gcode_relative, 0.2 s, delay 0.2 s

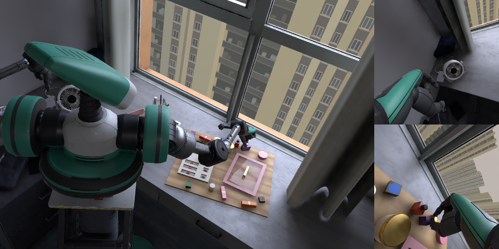R 446 -704 855, -16 -34 -93, 90 -44 1, 3, tips 15 33 124, 16 57 125, 7 44 66, -10 41 58, -22 41 53. L 453 281 1142, 0 -1 -100, -99 -17 0, 23, tips 15 -21 124, 15 -73 126, 7 -44 74, -10 -40 66, -22 -39 60. Base. Camera -741 -182 2046, 73 -11 -67, -4 -99 13

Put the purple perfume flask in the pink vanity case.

T1 G91 G1 X1.7 Y9.9 Z24.9 A0.0 B0.0 C0.2 S0.0
T1 M100 (thumb) -0.6 -2.7 0.9
T1 M100 (index) 0.0 2.5 1.0
T2 G91 G1 X0.0 Y0.0 Z0.0 A0.0 B0.0 C0.0 S23.6
